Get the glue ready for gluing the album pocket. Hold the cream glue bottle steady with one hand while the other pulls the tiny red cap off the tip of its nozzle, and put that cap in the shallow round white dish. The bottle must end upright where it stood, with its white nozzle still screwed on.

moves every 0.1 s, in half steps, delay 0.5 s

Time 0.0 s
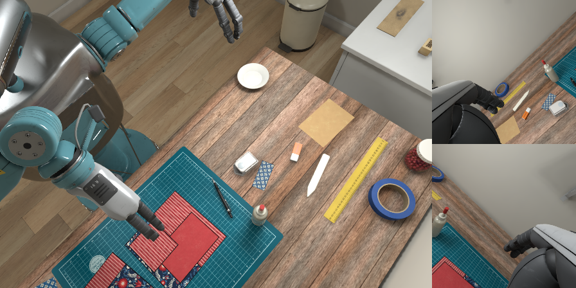C564 R455634281500600500574500433096t515488623i521606624m504606625e378607260 L493617377500600500426500567096t515512623i521394624m504394625e475624441

hold
Lm500502500
Li498500500m500519499
Li496500500m500544485
Li495500500m501555462
Lm502541456
Li498500500
Lm501504487
Lm500502493
Li499501500m500500495
R510512498503500497500t500506501i500494501m500494500 L503504488t500494501i499506501
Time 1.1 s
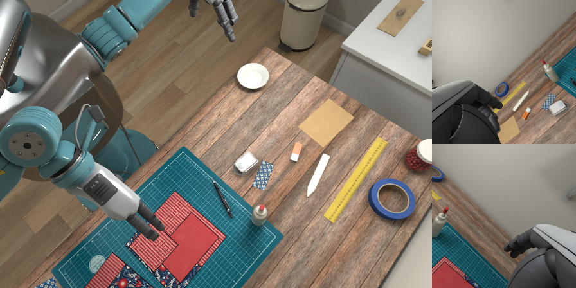C564 R455634281500600500574500433096t515488623i521606624m504606625e378607260 L493617377500600500426500567076t515512623i517395624m505447600e475624441

R527532493507502491500t500511501i500489501m500488500 L509510466497498499500t500489501i500511501
R544554485513504486500t500511501i500488501m500488500 L517516443496498500500t500488501i500514498e520500470
R556568482517506479500t500506500i500495500m500490500 L520520426496498500500t500489499i500513493e525500461
R563576484520506476500t500505500i500496500m500495500 L523524416494496501500t500489493i500513485
R564578486521506473500t500507501i500496500m500498500 L524524414493496499500t500488486i501512485
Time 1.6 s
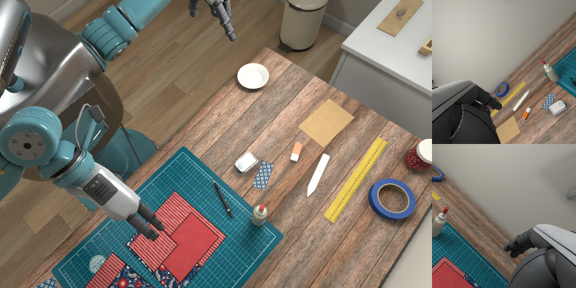C564 R456634281500600500574500433096t515488623i521605624m504606625e378607260 L493617377500600500426500567071t515512623i515396624m506457575e475624441

R562578486523508473500t501521500i500487500m500494500 L524524414493496499500t500489484i501510490
R560578487523508473500t500504500i500499500m500498500e505566482 L524524414493496499500t501491488i501503496
R559574490523508473500t500512499i500493500m500495500e506564489 L524524414493496499500i500503499
R556570493524508470500t499490500i500506500m500502500e505566491 L524524414493496499500
R550568496524508470500t500491500e504572494 L524526414494496501500i500501500
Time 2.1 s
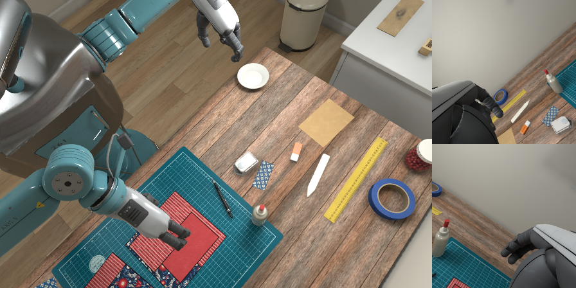C564 R470650278517598514571498429075t515501624i521592626m504591625e381619255 L498622359500600496424502565040t516493621i515419614m506456574e480623433

R546564495522508471500m500503500e503572497 L524526414492496501500t500495499i501504499m500500498
R545558498523506473500 L524524414491496500500t500498500i500501500m501500500
R542554501523506473500 L524524414492496497500t500497500i501503499m500500499
R537550504522508471500 L523524416493498499500t500501501i500498501m500500501
R533548505522508471500 L522522419493498499500
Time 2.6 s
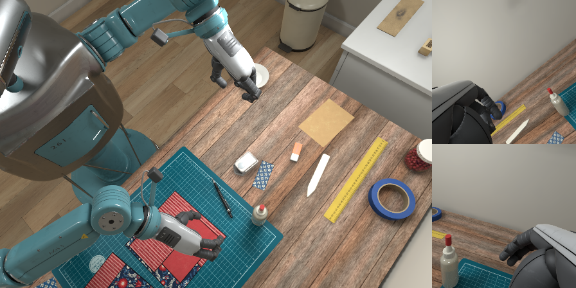C564 R486670276542585532565497424062t515510625i521587626m504588625e383637251 L504629336501600491422506562025t517482606i516426607m506456574e484620420

R530542509523508473500 L519520429493496499500t500501500
R526538510523508473500 L516518441
R517528508517506479500 L512512462497498499500e497496468
Re500522509 L505504482
hold
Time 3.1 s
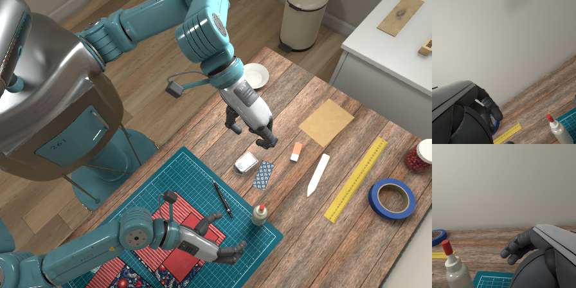C564 R498684277563564544559498419072t515503625i521590626m504590625e384656252 L511635312501599485420510560022t516479606i517428607m506456574e487619403

hold
hold
L500502500
R505502502t500501500i500498500m500497500
R518508512t500507500i500493500m500495500
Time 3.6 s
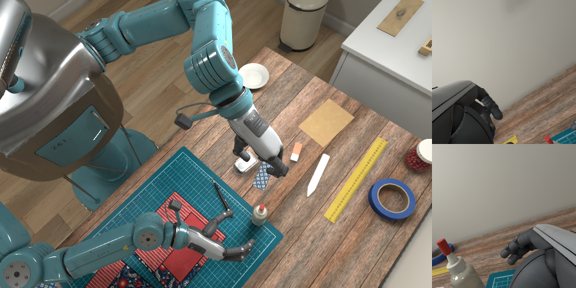C564 R503690279574545549555500417072t515503625i521591626m504590625e384671257 L514638301502598482419512558023t516479606i517426608m506456574e487619393

R536514522t500509500i500491500m500495500
R546516530i500497500m500495500
R546512530t500502500i500496500m500495500
R537510525t500498500i500499500m500499500e535492541
R528506519t500510499i500491499m500497499e528486529
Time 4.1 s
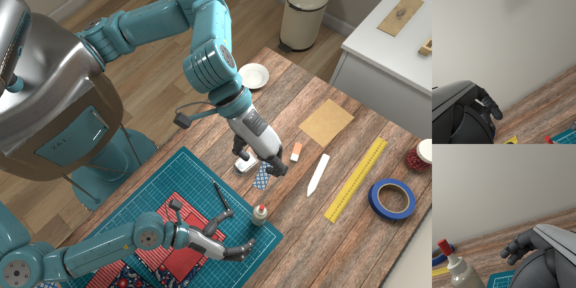C564 R504690279574546549555500417070t515504625i521589626m504589625e384671257 L514638301502598482419512558023t516479606i517426608m506456574e487619393

R515502509t500501500i500499500m500499500e515490515
Rt500508499i500495499m500495499e506496504
Rt500497500i500503500m500500501
R500500500
Rt500502500i500497500m500498500 L501504497
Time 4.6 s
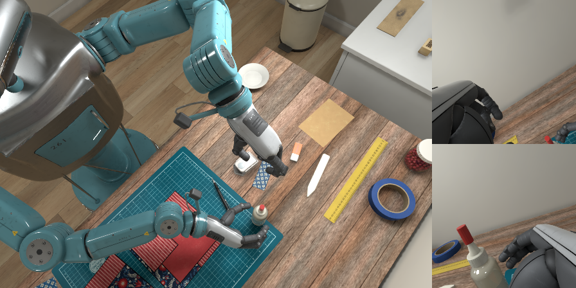C564 R515694286574546549555500417056t515511625i521582626m504582625e394671268 L514638301502598482419512558023t516479606i517426608m506456574e487619393

Rt500505500i500495500m500495500 L504520489
Rm500495500e501494497 L506538480
R500500500t500505500i500495500m500495500 L507556471
Rt500504500i500496500m500495500 L507566466
Rt500504500i500495500m500495500 L507574466
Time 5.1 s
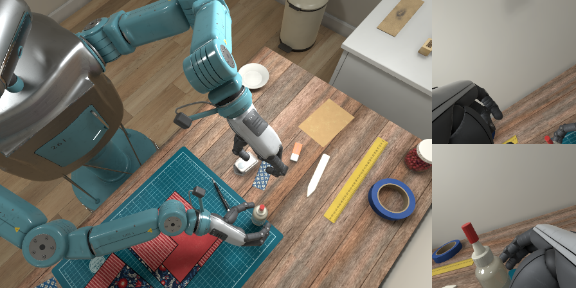C564 R516694287574546549555500416051t515514624i521580625m504581626e396669270 L514638301502598482419512558023t516479606i517426608m506456574e487619393

Rt500499500i500501500m500495500 L509574470
Ri500501500m500495500 L508568477
Rt500501500i500499500m500499500 L505558482e503522492
Rt501515497i500491498m500497498 L503546488e502516495
Rt502528493i499483496m500493497 L501534493e502514499
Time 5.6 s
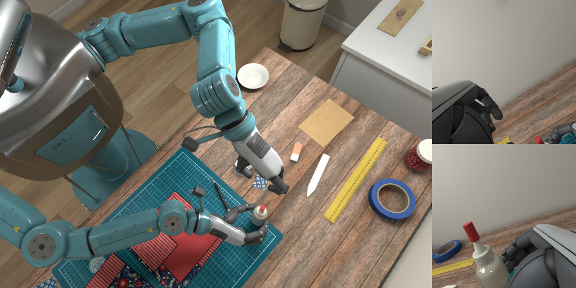C564 R516694287574546549555500416037t516521625i521572625m504572625e396669269 L515651295502598482419512558023t516479606i517426608m506456574e488624389

Rt503534489i499480494m500490496 L501520497e502510499
Rt503532489i499480494m500490496
Ri500478493m500488496
hold
L501502497t500497500i500504500
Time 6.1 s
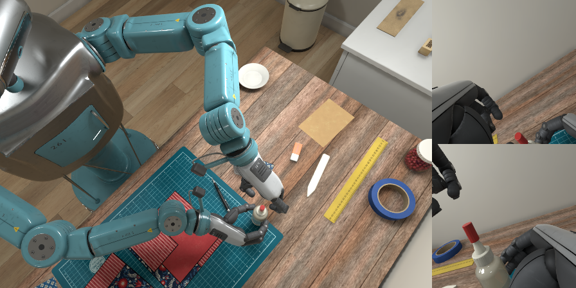C564 R516694287574546549555500416033t516522624i521570625m504569625e396669269 L517667290502598482419512558023t516479606i517426608m506456574e490631385

L505520491t500495500i500505500
L507536486499500498500i500505500
L506540489t501497500i501505500
L502534495i501505500
L499520498t501498500i501505500
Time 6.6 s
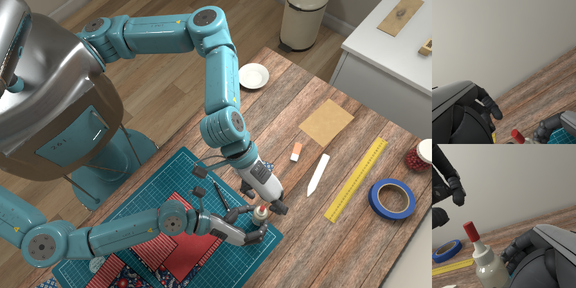C564 R516694287574546549555500416030t516524624i522570625m504569625e396669269 L517669289502598482419512558023t516479606i517426608m506456574e490632385

Lt500498500i500505500
Lt500497500i500505500
Lt500496500i500505500
Lt500496500i500505500
Lt501496500i501505500
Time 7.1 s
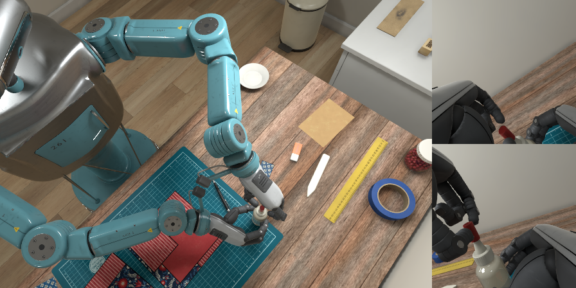C564 R516694287574546549555500416030t516524624i522570625m504569625e396669269 L518677287502598482419513558014t517474606i518435608m506456574e490636383

Lt501496500i501505500
Lt500496500i501506500
Lt500501499i500501499
Lt500493495i501508494m500500498
Lt502485491i503514489m500500497
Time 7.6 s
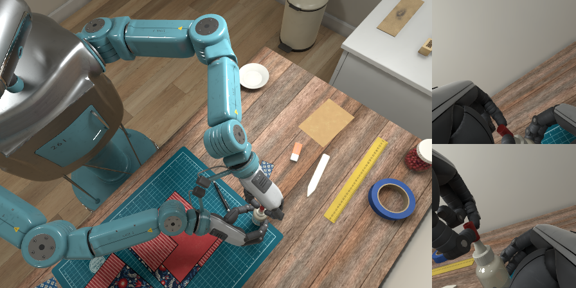C564 R516694287574546549555500416030t516524624i522570625m504569625e396669269 L518677287503598482419513558005t517469607i518442608m506456574e490636383

Lt502481489i504517488m500500497
Lt502484491i504515489m500500497
Lt501488493i503512492m500500497
Lt501493496i502509495m500500497
Li502508495m500500497
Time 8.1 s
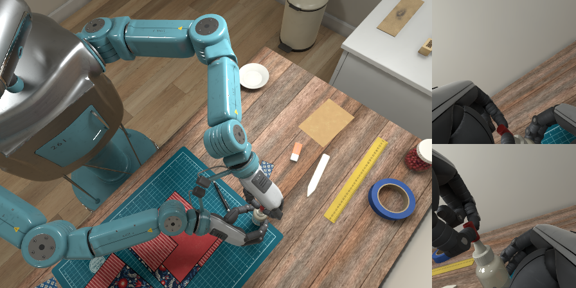C564 R516694287574546549555500416030t516524624i522570625m504569625e396669269 L518677287503598482419513558002t518467606i519445608m506456573e490636383

Lm500500497
L500498500t500493496m500500497
L500496500
L500494500m500500497
L500492500
Rt502532489m501490497 L500490500t500492495i501509494m500499498
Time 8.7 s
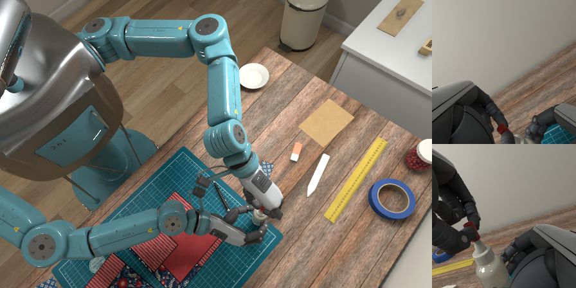C564 R516694287574546549555500416030t516524624i522570625m504569625e396669269 L518677287502598482419513558001t518466607i519444608m506456568e490636383

L500488500t500490494i501511493
L500488500t501488492i502513491
L500488500t501486492i501514490
L500484500t502484490i500515489
L499482498t503482488i502517486e497484499
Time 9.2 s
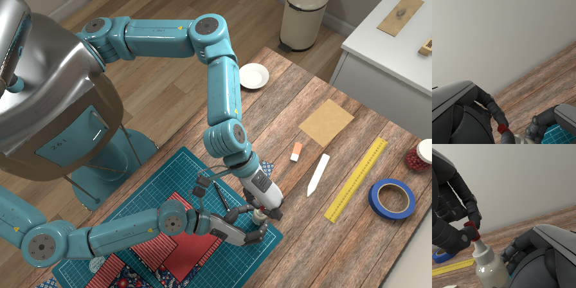C564 R516693287574546549555500417030t516524624i522570625m504568625e396669269 L518676287502598482419513558001t518466607i520445608m506456564e490636383

L499476498t504482488
L499484503
L501480502i503517487
L500480500
L500486500
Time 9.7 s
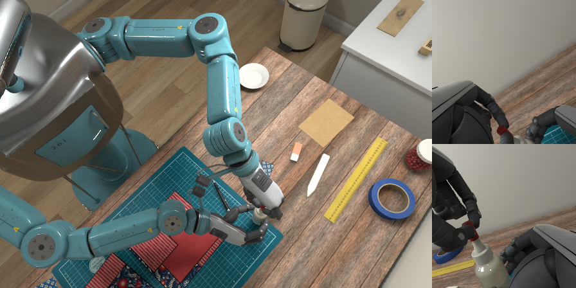C564 R516693287574545549555500417030t517524624i522570625m505569625e396668269 L518675287502598482419512558001t516466607i519445609m506455563e490635383

hold
hold
hold
L502504525
L506506554500498500500
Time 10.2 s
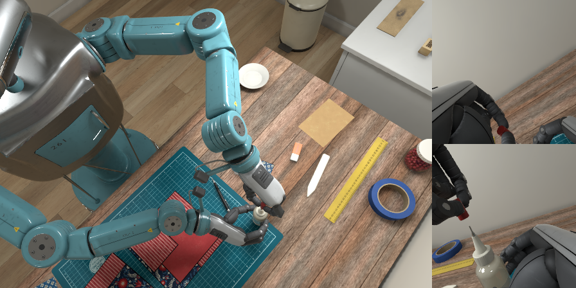C564 R516694287574546549555500416030t516524624i522570625m504569625e396669269 L518668287503598482419513558001t518466607i519445608m506455563e489632383

L509508581500496500500
L508510595500494500500
L510512603501494502500e500506596
L510512604501494502500
L510512604501494502500
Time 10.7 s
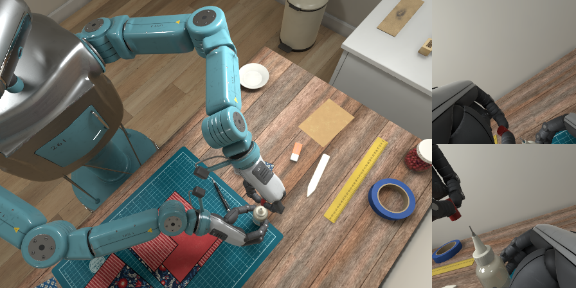C564 R516694287574546549555500416030t516524624i522570625m504569625e396669269 L519668291503598482419513557001t518466607i519445608m506455563e490632385

L512514604501494502500
L512514604500494500500
L510516603502494499500
L510516603503492501500
L511518602501492502500
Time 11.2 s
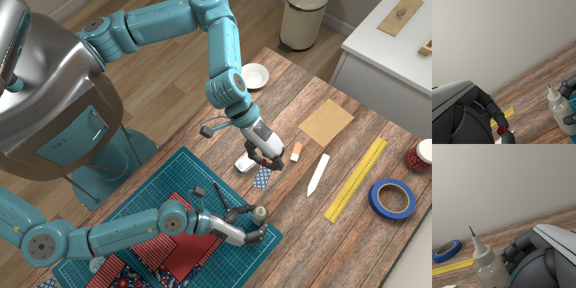C564 R516694287574546549555500416030t515524624i522570625m504569625e396668270 L521671317504598481416513553001t518466607i519445608m506455563e491634409

L511520602500492500500
L510520603500492500500
L510522603501492502500
L511524600501492502500
L511526600501492502500e440522558
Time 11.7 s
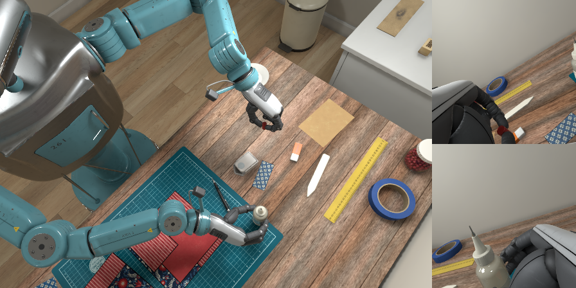C564 R516694287574546549555500417030t515524624i522570625m504569625e396668270 L524675344505598482413513547001t518466607i519445608m506455563e483640433

L511528600500492500500e440522552
L510532598500490500500e439522546
L510534598502488499500e441518539
L509542596503486501500e444516533
L509548592501486502500
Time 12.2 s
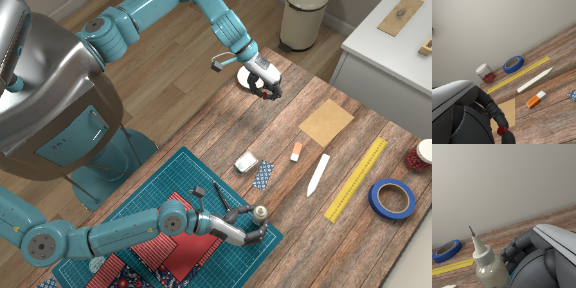C564 R516694287574546549555500417030t515524624i522570625m504569625e396668270 L526681372506598482410513541001t518466607i519445608m506455563e469646453

L509548581500486500500
L507548567500488500500
L505546548500488500500
L503538532500490500500
L500522515
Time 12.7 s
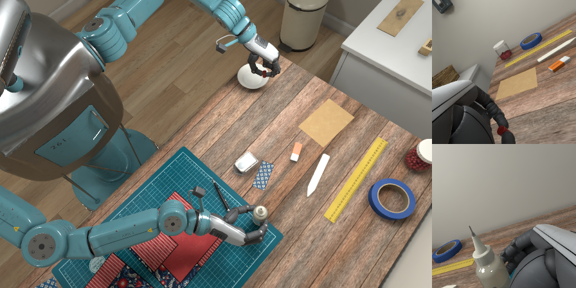C564 R516694287574546549555500417030t515524624i522570625m504569625e396668270 L529691398507598483406512531001t518466607i519445608m506455563e452651465

Rt504532488i498478493 L500508504
hold
hold
L482500488e492510501
L465502480
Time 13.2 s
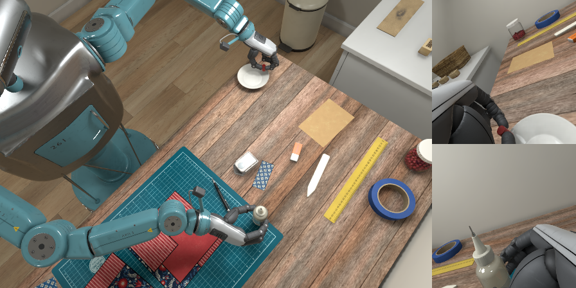C564 R516694287574546549555500416030t515524624i522570625m504569625e396668270 L530702412509598484403512522001t518466607i519445608m506455563e444652468

L463514481
L473526488
L486530493
L496524495
L499514498
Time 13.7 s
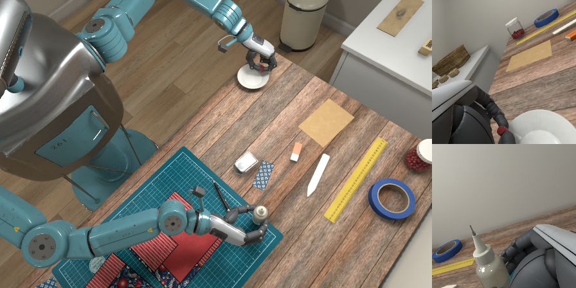C564 R516694287574546549555500417030t516524624i521570625m504569625e396669269 L528703410509598484403512522001t518466607i519445608m506455563e443653469

hold
hold
Rt502524493i499483496m501492498 Lt501486491i502513492
R497500499t500508498i499494499m500497499 L500498500t501495497i501505497
R485498491t500499500i500501500m500501500e485498485 L500484500t500501500i500499500
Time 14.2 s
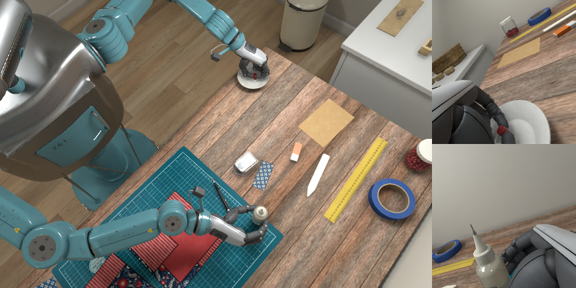C564 R516694287574546549555500416030t517524624i521570625m504569625e396669269 L523708408509598484403512522001t518466607i519445608m506455563e441654469

R469492479t500499500e470498467 L500464500t500502500e494500502
R451482467t500499500i500502500m500502500e455496447 L494438502t500503500i500498500e491500504
R440472463t500499500i500502500m500502500e446492436 L490422502t500503500i500498500e489496505
R440456463t500495500i500505500m500506500e447480438 L482414503t499505500i499493500m500500502e487494506
R448448466t500490500i500511500m500511500e453472446 L476418506t499503500i498493500m500501505e486496504
R461448475t499491500i500509500e465470460 L473434507t499500499m500502507e485498505
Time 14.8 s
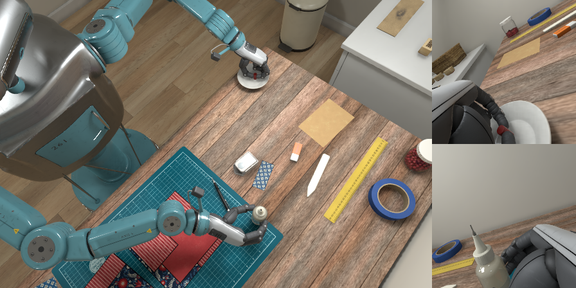C564 R515694286574546549555500416033t516522624i521571625m504569625e395669268 L523707408509598484403512522002t519466607i519444608m506455563e441653469

R473458483i500504500e475474474 L473452507i499498499m500501507e485500505
R487474490e487484486 L482474503m500500506
Re496494495 Lt500499500
hold
L502500499m500500501
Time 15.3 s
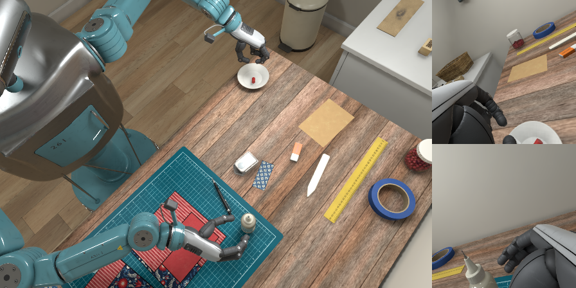C564 R501684277575545549555500416045t516517625i521578626m504576626e382665253 L519687409509598484403512522011t518472607i518438609m506455565e438653470

Lm500500501
R500500500 Lt500503504i499496506
Lt500513514i497484515
Lt501526518i497469516
Lt499534512i499465508
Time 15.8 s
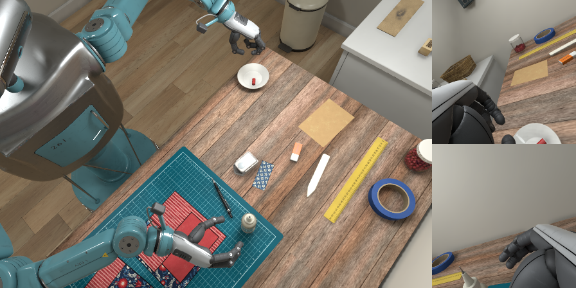C564 R497679274574546549555500416056t515511625i521582626m504582625e379662249 L516681410509598484403512522009t518471606i518436608m506456573e435653471

Lt499529503i501477501
Lt497517499i501490499
hold
Li500499500
hold
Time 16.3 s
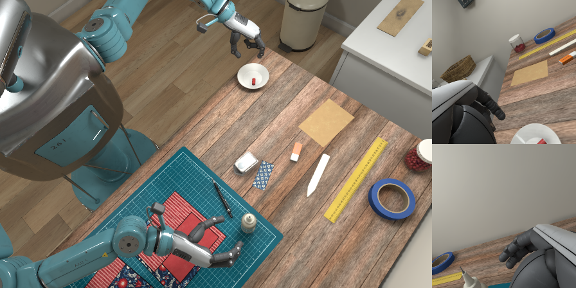C564 R497679274574546549555500416056t515511625i521582626m504582625e379662249 L516681410509598484403512522040t518489623i514411625m506456574e435653471

R500502500 L499502498503500501500t500494501i500502501
R501512502 L496508486515496500500t500488501i500508501
R503524503 L495516474530494498500t500485501i500511502
R509534505 L495520467536494498500t500487500i500512500
R512538508 L495522469537494499500t500488500i500513500
R516538513 L495524474537492499500t500487500i500511500
R522538515e520518522 L496524476537492499500t500486500i500513500
